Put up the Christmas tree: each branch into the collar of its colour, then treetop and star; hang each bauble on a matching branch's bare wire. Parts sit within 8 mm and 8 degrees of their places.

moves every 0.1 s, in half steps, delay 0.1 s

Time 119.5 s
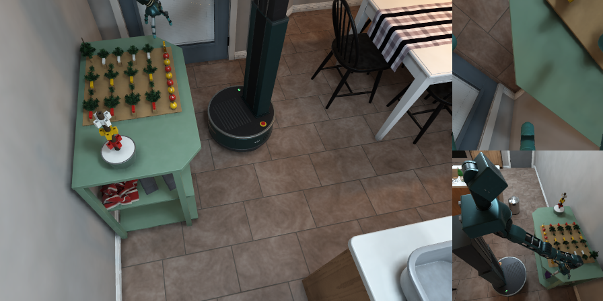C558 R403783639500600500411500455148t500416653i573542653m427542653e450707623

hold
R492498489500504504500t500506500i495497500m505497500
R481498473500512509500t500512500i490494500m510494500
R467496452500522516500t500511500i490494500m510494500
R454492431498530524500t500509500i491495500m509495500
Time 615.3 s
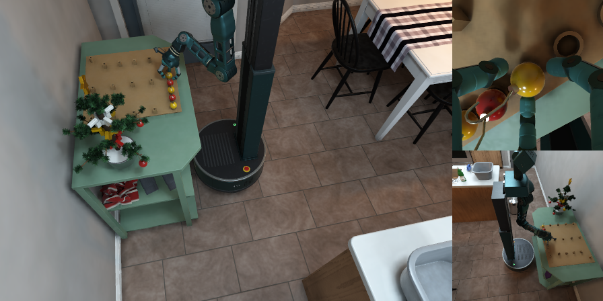C558 R427799557475597501582520553046t500468652i527516653m473516653e505760524

R504502502482518525500
R504502502482518525500
R504504502482516525500
R504504502482516525500
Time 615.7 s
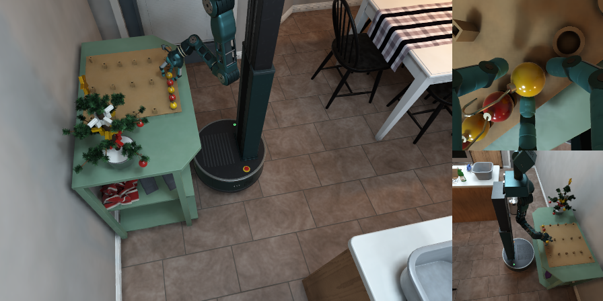C558 R427799557456590492582543537046t500468652i527516653m473516653e508758517

R504502502483516523500
R504502502485516521500
R502502500487512515500
R502502500491508511500
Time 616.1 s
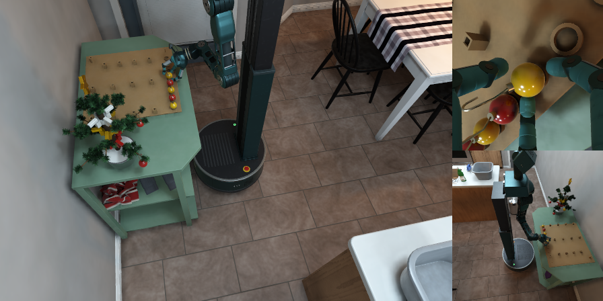C558 R427799557440579488576561521046t500468652i527516653m473516653e507757511

hold
hold
hold
Rt500504500i495497500m504497500
hold
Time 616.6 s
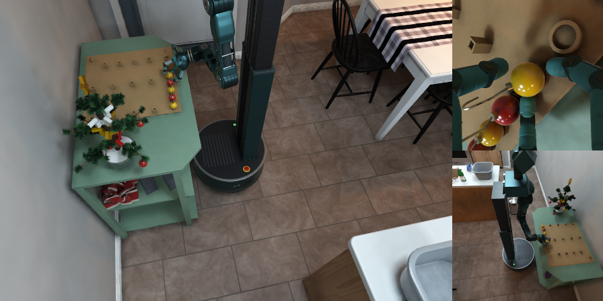C558 R428799557436575487574566515046t500468652i527516653m473516653e507757509

Rt500504500i495497500m505497500
Rt500504500i495497500m505497500
Rt500504501i495497500m505497500
Rt500499500i498499499m502499499
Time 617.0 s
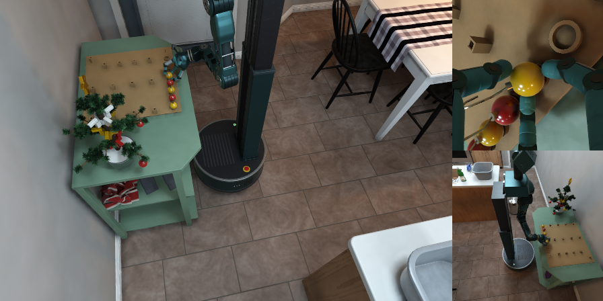C558 R428799557436576487574566516036t500473652i522513653m477513653e507757509

Rt500503498i494497497m506497497
Rt500507497i490494495m510494495
Rt500509497i488493495m512493495
hold
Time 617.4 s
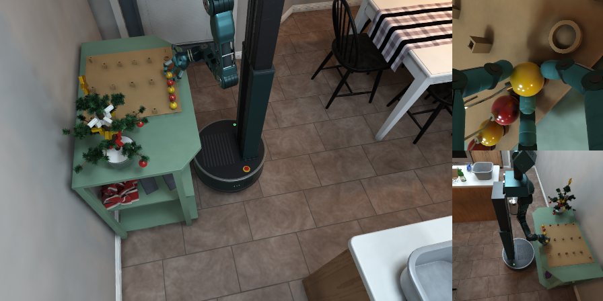C558 R428799557436576487574566516034t500474652i521512653m478513652e507757509

R500492500
R500480500
R500468498
R500460498
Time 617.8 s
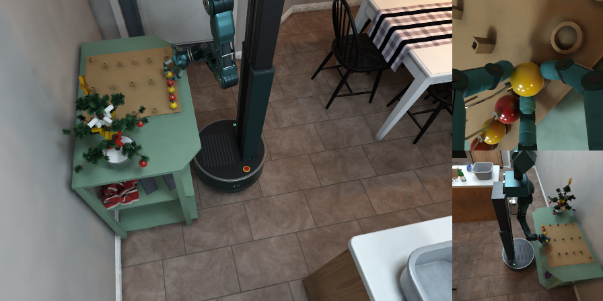C558 R427797557436576487574566516033t500474652i521512653m479512652e507757509

R500458500
R500460500
R500470500
hold
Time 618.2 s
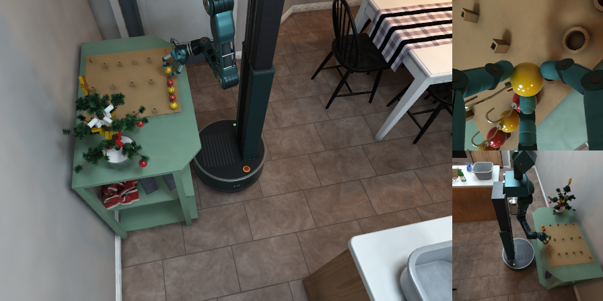C558 R427788557436576487574565516033t500474652i521512653m479512652e507756509

hold
hold
R488500505506490500500
R472502506514476499500
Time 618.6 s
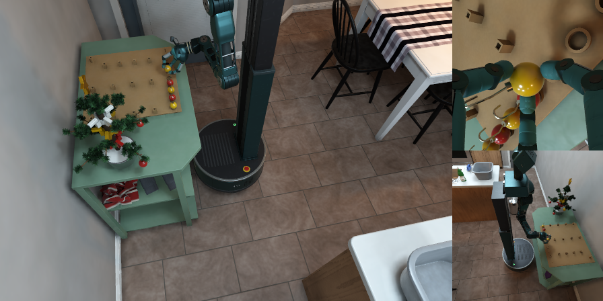C558 R428787557436576487574566516033t500474652i521512653m479512652e507756509

R448504501516460497500
R426504495514448495500
R410498477510446493500
R407492460506448494500
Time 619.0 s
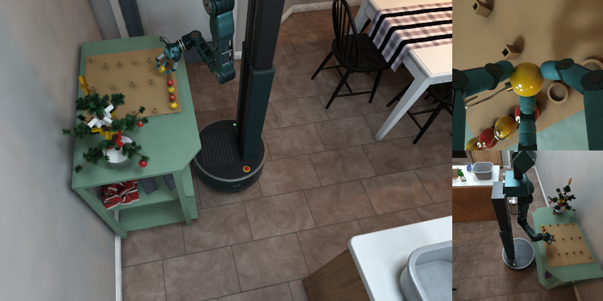C558 R417787557442579478567561542033t500474652i521512653m479512652e501760524

R414488443502454494500
R422484433500462494500
R427480426496468494500
R433478424492474493500
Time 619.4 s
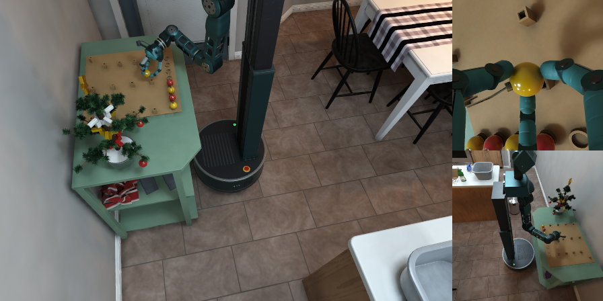C558 R399785545457582463551556565033t500474652i521512653m479512652e485760540

R437474422487482491500
R439470420485486489500
R443468419485490487500
R447466417483494485500
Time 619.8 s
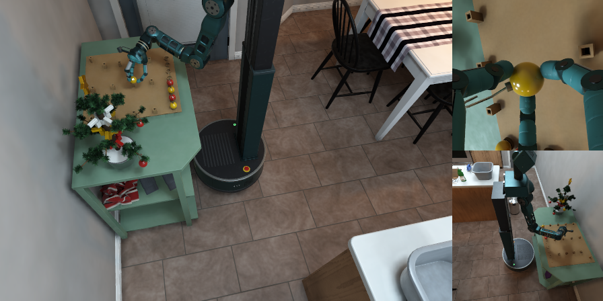C558 R385780528470581450545558568033t500474652i521512653m479512652e469756543

R451462417481498481500
R451460419481500479500
R453460419483504479500
R457460416483506477500
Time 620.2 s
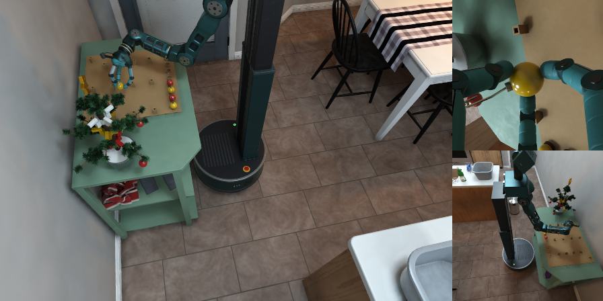C558 R374772509483577439552560561033t500474652i521512653m479512652e456750541

R459458414482506475500
R459458414484508475500
R461458414486510475500
R463460414487510477500
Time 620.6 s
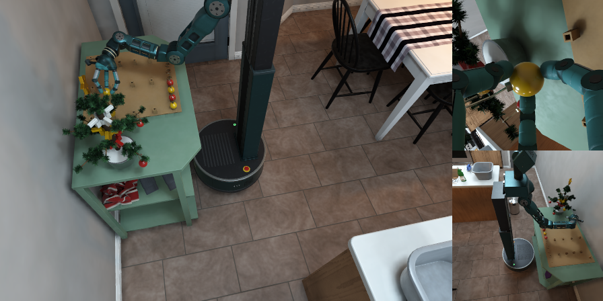C558 R364763490495571430565556551033t500474652i521512653m479512652e444743535

R465460412487508481500
R466464410489508485500
R470468408493506490500
R474474403496504498500
